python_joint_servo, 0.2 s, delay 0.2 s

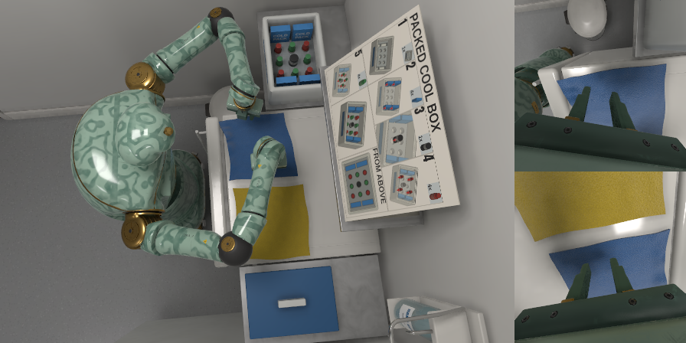R joints 134 17 -106 96 -96 96 -47, 520 -39 63, 1 0 -100, -100 -3 -1, 34. L joints 116 40 -77 120 -122 129 109, 452 148 80, -1 1 -100, 96 -29 -1, 34. Torso joints 155. Base. Camera 470 -306 1277, 1 21 -98, 100 -5 0
right.servo_j([2.344, 0.296, -1.850, 1.678, -1.669, 1.677, -0.827])
right.gripper.move(0.034)
left.servo_j([2.019, 0.693, -1.350, 2.087, -2.127, 2.251, 1.900])
left.gripper.move(0.034)
torso.move(0.155)
base.move(0.000, 0.000, 0.000)

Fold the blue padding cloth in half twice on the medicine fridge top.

right.servo_j([2.348, 0.307, -1.839, 1.736, -1.672, 1.668, -0.790])
left.servo_j([1.970, 0.665, -1.350, 2.019, -2.194, 2.253, 2.106])
